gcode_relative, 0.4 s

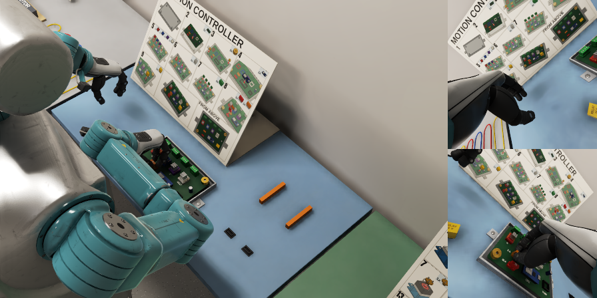R 363 119 838, 10 -1 -100, 100 -2 10, 1, tips 15 37 124, 21 54 125, 2 53 125. L 390 336 881, -6 2 -100, -100 -3 6, 36, tips 15 -21 124, 21 -72 125, 5 -73 125. Base. Camera -57 -612 1917, 42 47 -78, 76 -66 1

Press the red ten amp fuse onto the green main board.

T1 G91 G1 X0.5 Y0.3 Z3.6 A0.0 B0.0 C0.0 S9.2
T1 M100 (thumb) 0.0 -5.2 0.6
T1 M100 (index) -0.2 6.0 0.3
T1 M100 (middle) -1.1 7.4 -0.1
T2 G91 G1 X0.0 Y0.0 Z0.0 A0.0 B0.0 C0.0 S36.5
